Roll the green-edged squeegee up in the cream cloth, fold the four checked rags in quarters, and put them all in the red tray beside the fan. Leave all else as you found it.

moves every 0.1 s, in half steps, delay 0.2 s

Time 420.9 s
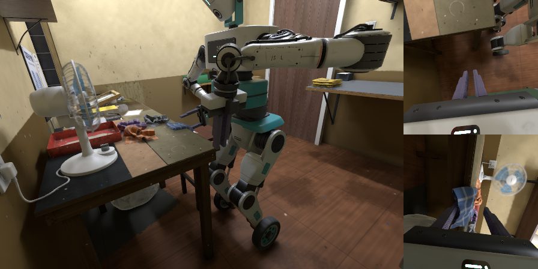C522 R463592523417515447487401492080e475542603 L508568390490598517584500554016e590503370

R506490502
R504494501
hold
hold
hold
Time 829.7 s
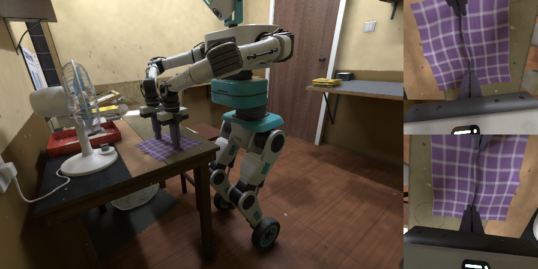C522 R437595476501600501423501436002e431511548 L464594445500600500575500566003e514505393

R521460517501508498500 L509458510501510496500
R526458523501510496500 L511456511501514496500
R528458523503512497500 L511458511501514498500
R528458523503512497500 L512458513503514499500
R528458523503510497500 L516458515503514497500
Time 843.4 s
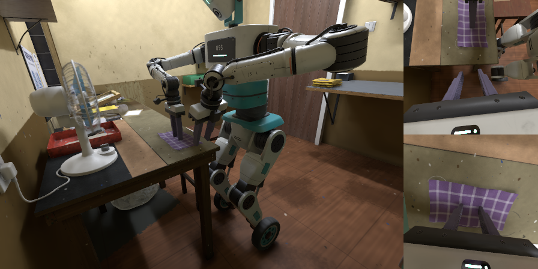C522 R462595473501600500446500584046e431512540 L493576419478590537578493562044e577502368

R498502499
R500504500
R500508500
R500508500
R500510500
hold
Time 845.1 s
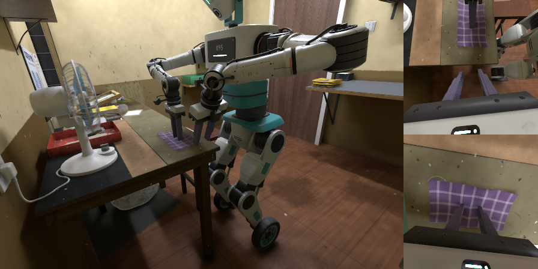C522 R462595473500600500446500584041e431512540 L493576419478590537578493562044e577502368

R501508503
R501508503501500498495
hold
R501508503500500500495
hold
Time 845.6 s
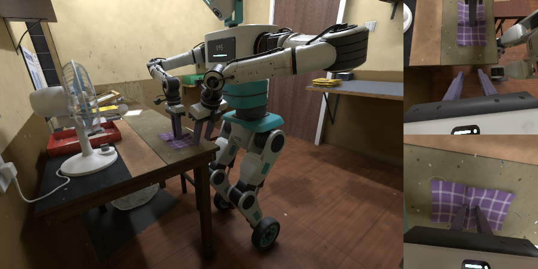C522 R462595473500600500446500584028e431512540 L493576419478590537578493562044e577502368

R502508501501500498495
hold
R499508502500500500495
hold
R501508503500500500495
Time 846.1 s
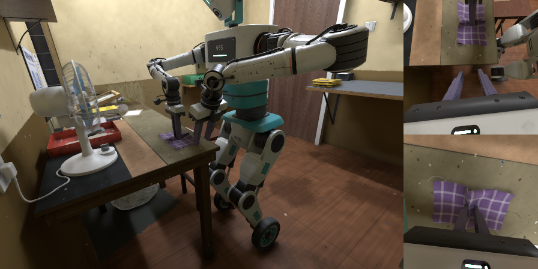C522 R462595473500600500446500584018e431512540 L493576419478590537578493562044e577502368

hold
R501508503501500498497
hold
R499508502503502499497
hold
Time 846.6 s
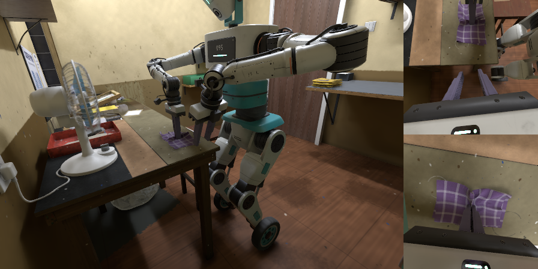C522 R462595473500600499446501584003e431512540 L493576419478590537578493562044e577502368

R499510502500500500500
R499510502500500500504
hold
R499508502
hold
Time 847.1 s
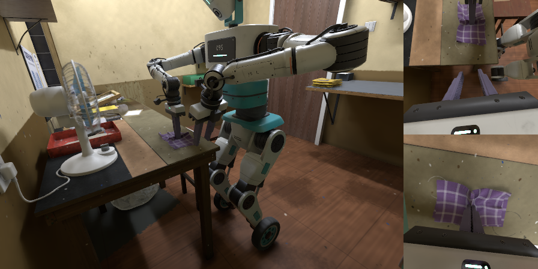C522 R462595473500600500446500584002e431512540 L493576419478590537578493562044e577502368

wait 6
R499506502500500500540
R499506502500500500540
R499506502500500500540
R501506503500500500529
hold
R501506503503500499500
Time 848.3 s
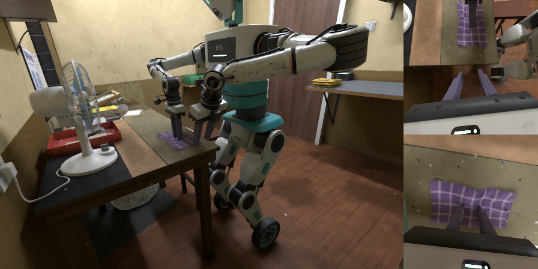C522 R462595473500600499446501584042e431512540 L493576419478590537578493562044e577502368

hold
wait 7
R499500502
R499492502
R499484502
R500482500
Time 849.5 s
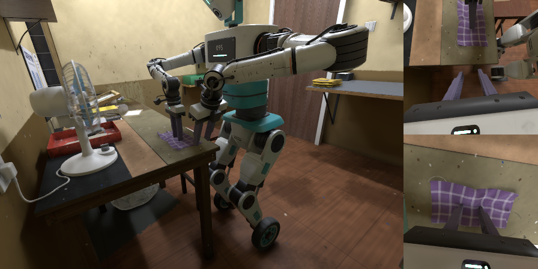C522 R462595473500600500446500584046e431512540 L493576419478590537578493562044e577502368

R500490500
hold
hold
R500500500
hold
R500500500500502500512
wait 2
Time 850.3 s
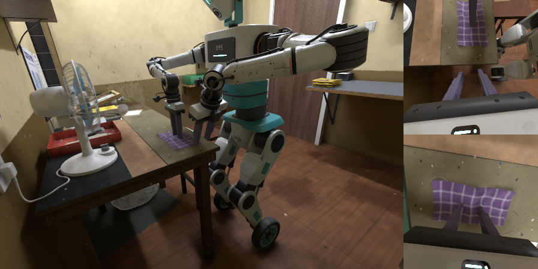C522 R462592473500600500446500584046e431511540 L493576419478590537578493562044e577502368

hold
hold
hold
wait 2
R496508500500496500500
R493516502500492500500
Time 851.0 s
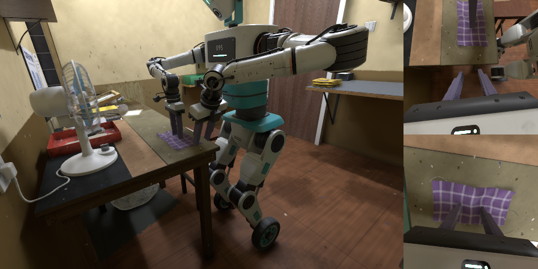C522 R462592473500600500447500585058e431511540 L493576419478590537578493562044e577502368

R496512500
R498504499
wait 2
R500502500
R500504500
R500506500
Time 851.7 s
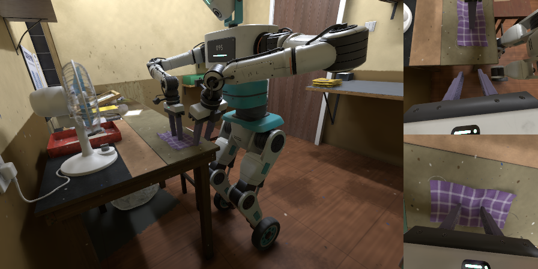C522 R461594473500600500444500583058e431512540 L493576419478590537578493562044e577502368

R500506500
R500504500
R500506500
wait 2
R500506500500500500495
hold
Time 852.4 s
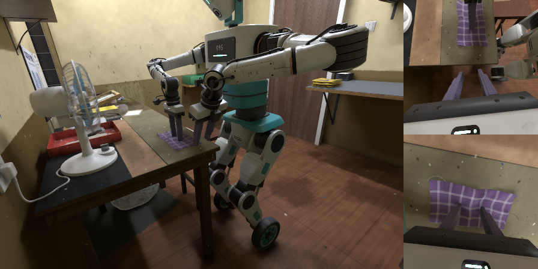C522 R461595473500600500444500583058e431512540 L493576419478590537578493562044e577502368

hold
hold
R500506500500500500495
hold
R499504502500500500495
hold
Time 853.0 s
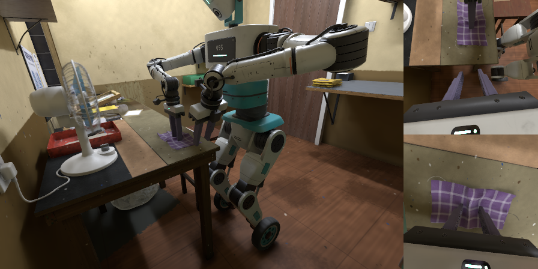C522 R461595473500600500444500583048e431512540 L493576419478590537578493562044e577502368

R500506500500500500495
hold
R501506503500500500495
hold
R501506503501500498495
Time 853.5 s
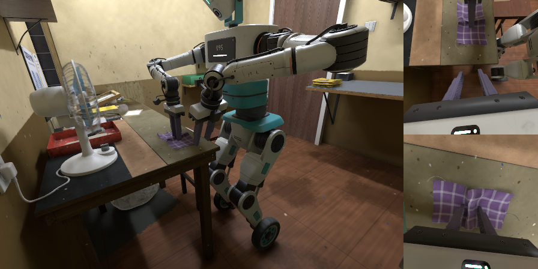C522 R461595473500600500444500583034e431512540 L493576419478590537578493562044e577502368

hold
R500506500500500500495
hold
R501504503500500500495
hold
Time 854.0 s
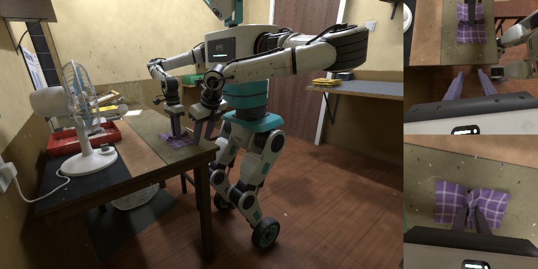C522 R461595473500600500444500583024e431512540 L493576419478590537578493562044e577502368

R501506503501502498495
hold
R500506500500500500495
hold
R501506503500500500496
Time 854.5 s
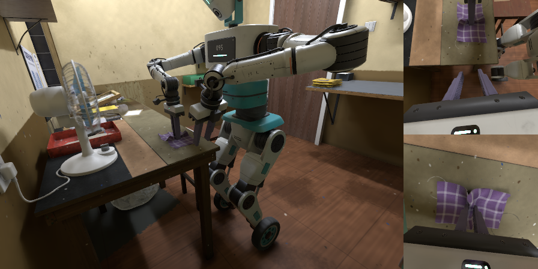C522 R461595473500600499444501583013e431512541 L493576419478590537578493562044e577502368

hold
R501506503503500499497
R499506502503500499504
hold
hold
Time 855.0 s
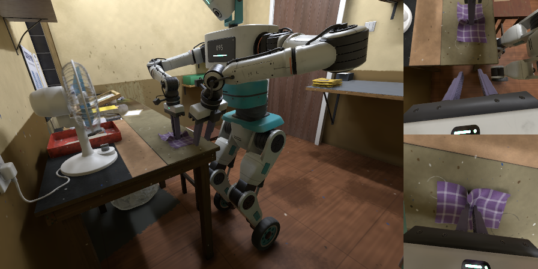C522 R461595473500600500444500583012e431512540 L493576419478590537578493562044e577502368

hold
R501506503500500500500
hold
hold
hold
hold
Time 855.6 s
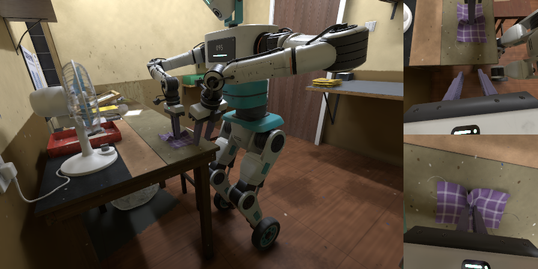C522 R461595473500600500444500583012e431513540 L493576419478590537578493562044e577502368

R499506502500500500490
hold
R501504503
hold
R500504500501500498495
R500504500501500498495
R502504501500500500495
hold
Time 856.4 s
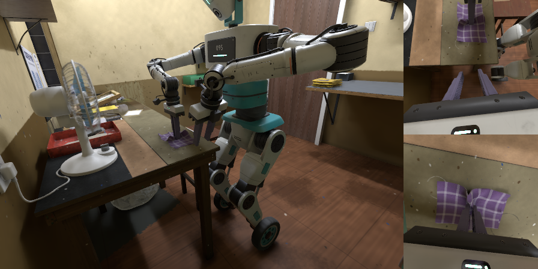C522 R461595473500600500444500583010e431512541 L493576419478590537578493562044e577502368

hold
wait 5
R499496502501500498504
R499486502
R500476500
R501470498500500500504
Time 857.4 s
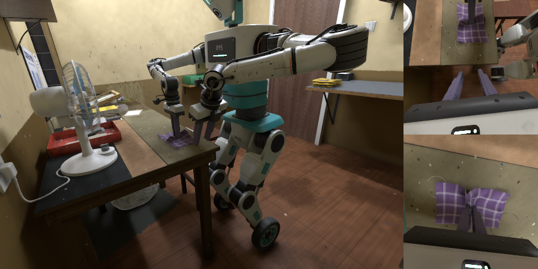C522 R461594473500600500444500583009e431512541 L493576419478590537578493562044e577502368

R500466500
R500466500
R500468500
R500470500
R500474500
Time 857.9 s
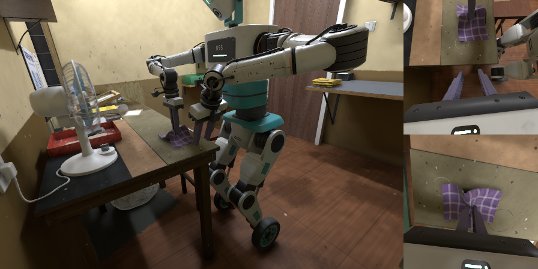C522 R461586473501600500444501583011e431509541 L493576419478590537578493562044e577502368

R500482500
R500492500
hold
hold
R500488500
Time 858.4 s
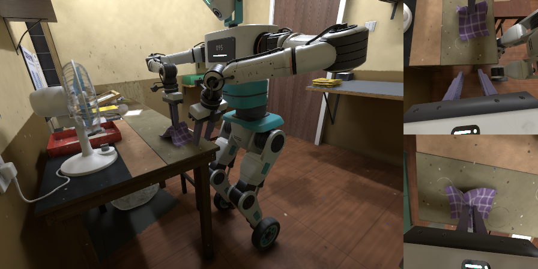C522 R461581473501600500444500583011e430506541 L493576419478590537578493562044e577502368

R500474500
R500460500
R500450500
R500446500
R499450502e499466497
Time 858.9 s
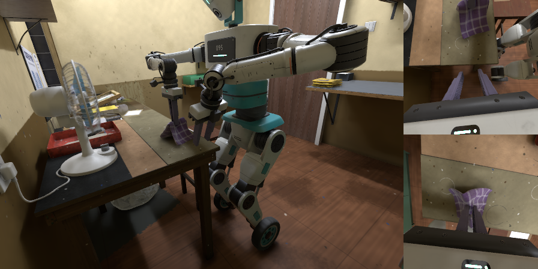C522 R461574473500600500444501583011e430504542 L493576419478590537578493562044e577502368

R500460506501494498500e498472506
R500472513501486496500
R500484522500478496500
R501494526498474495500
R500496528498472495500
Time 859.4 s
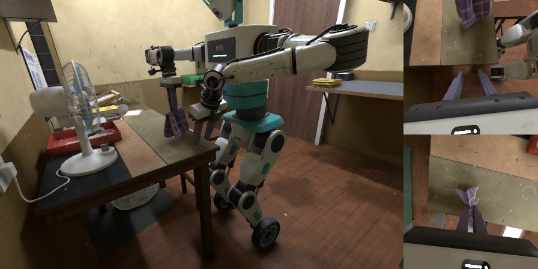C522 R461563475502600500438501578011e430497543 L493576419478590537578493562044e577502368

R500498528498470495500
R503498527498470495500
R503496527498472495500
R500496528500472496500
R500496528500472496500
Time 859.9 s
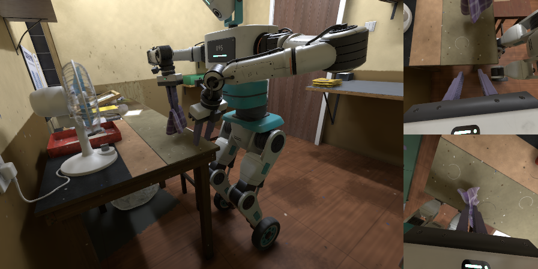C522 R462562483507600498419507558011e430498553 L493576419478590537578493562044e577502368

R500496528498472493500
R502496529498470493500
R500496528498470495500
R500496528500472496500
R501498530500472496500
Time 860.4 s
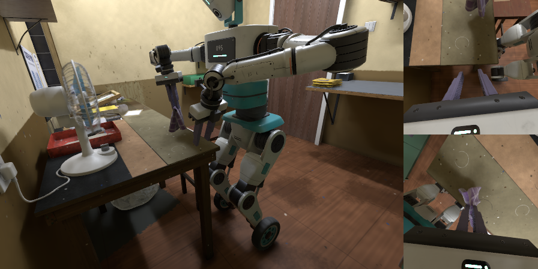C522 R462561490513599499407512534011e431499562 L493576419478590537578493562044e577502368

R503498531498472493500
R509500533499472491500
R510502536499472491500
R511502538502474490500
R510502540502474490500
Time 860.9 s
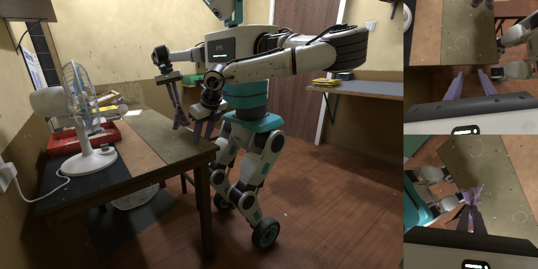C522 R463560499519598502402518507011e433500570 L493576419478590537578493562044e577502368

R513502539502472490500
R513502539500472489500e510496530
R511502538500472489500
R511502538502472490500
R510502540502474490500
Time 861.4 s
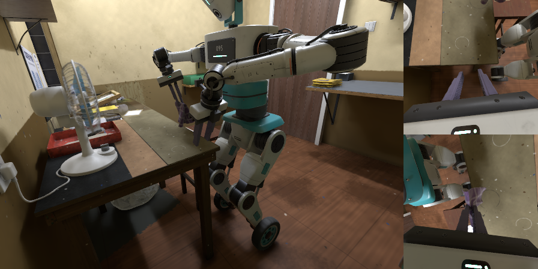C522 R466561510527596508406528482011e436500578 L493576419479590537578493562044e577502368

R510502540502474490500
R510502540500472489500
R509502538502472490500
R508502529501480492500
R505500521500486494500
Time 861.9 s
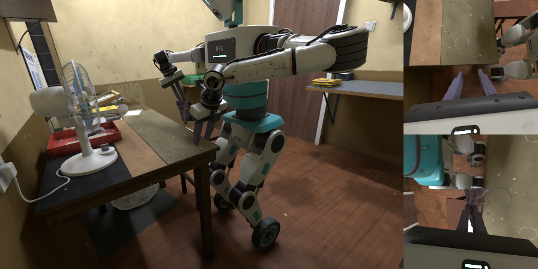C522 R469562521533593516417537458011e439501584 L493576419478590537578493562044e577502368

R502500511
R501500503500498500500
hold
hold
hold
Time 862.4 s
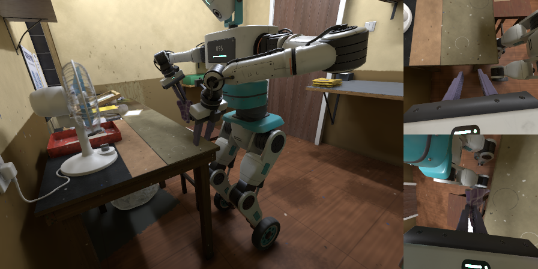C522 R470562525535592520423540451011e440502586 L493576419478590537578493562044e577502368

hold
hold
hold
hold
R500512506502506501500
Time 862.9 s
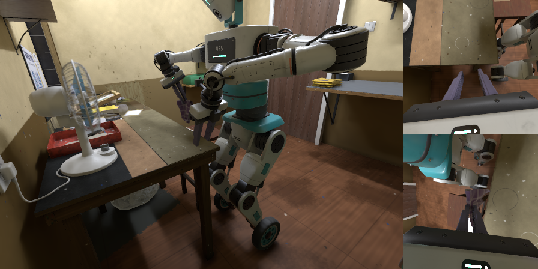C522 R470562525535592520422540451011e440502586 L493576419478590537578493562044e577502368

R500524513502512501500
R501536520502520501500
R502542522504524501500
R500544517504520501500
R496544509503514499500
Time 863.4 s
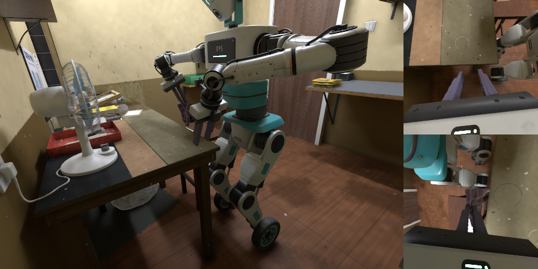C522 R470568528536592517417540461011e442503590 L493576419478590537578493562044e577502368

R496544505501510496500
R495542502501510496500
R494540500501508496500
R493536495501506496500
R489526489501502496500
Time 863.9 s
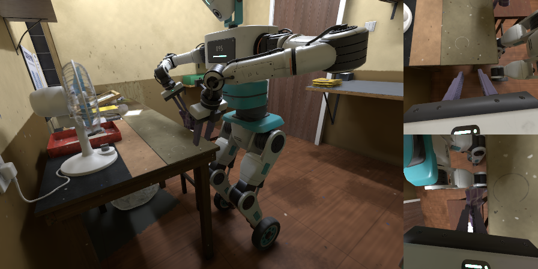C522 R470580530541590515414543472011e445506594 L493576419478590537578493562044e577502368

R486518482501498496500
R484514479501496496500e480504467
R482514478501496496500
R481514478501496498500
R482514478501494498500
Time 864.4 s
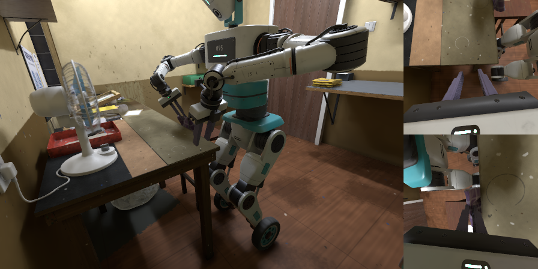C522 R466586526544588516416547473011e442509589 L493576419478590537578493562044e577502368

R481508476500492500500
R482506474498490499500
R481506476498488499500
R481506476498488499500
R477504476499488502500
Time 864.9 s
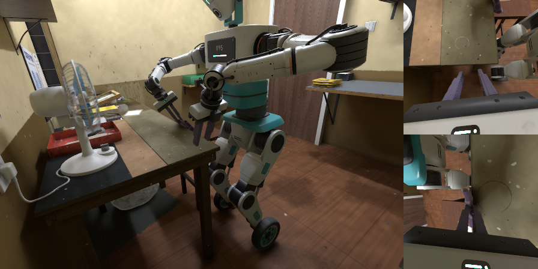C522 R461589519545587520420549466011e438512580 L493576419479591537578493562044e577502368

R474502479499486502500
R475502480500484500500
R475502480500486500500
R474502479501492498500
R474502479501496496500
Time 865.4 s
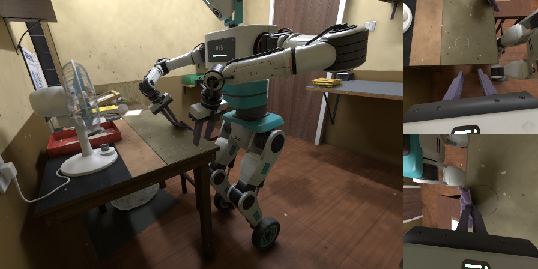C522 R455590513542587525425549456011e435513570 L493576419479591537578493562044e577502368

R474502477501498496500
R472502477503500497500
R472502477503500497500
R475502476501500496500
R474502477502500494500
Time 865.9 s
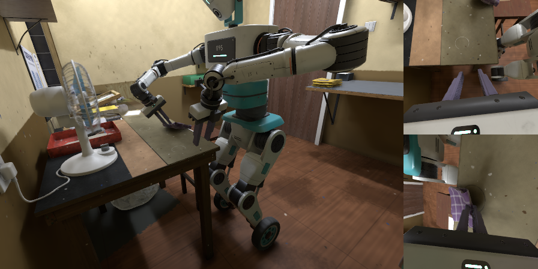C522 R447590507544585528428553455011e433515561 L493576419478591537578493562044e577502368

R474502477504500495500
R479502481
R485500488501500498500
R493500495
hold
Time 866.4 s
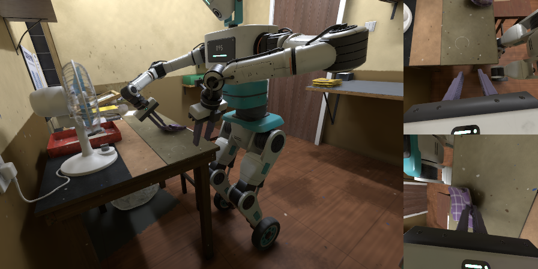C522 R441591502548582530430557456011e432516551 L493576419479590537578493562044e577502368

hold
R500500500
hold
hold
R500500500500500500514
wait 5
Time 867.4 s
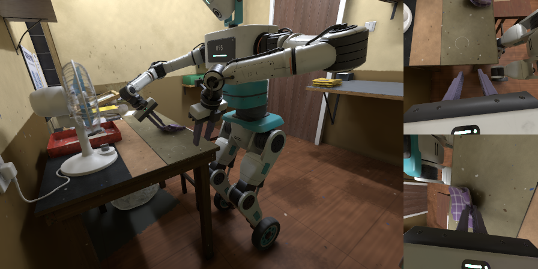C522 R440591501548582530431557456020e432517550 L493576419478590537578493562044e577502368

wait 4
R498500499
R495498496
R489496494e498494489
R486496491e497492484
R483494489499500504500
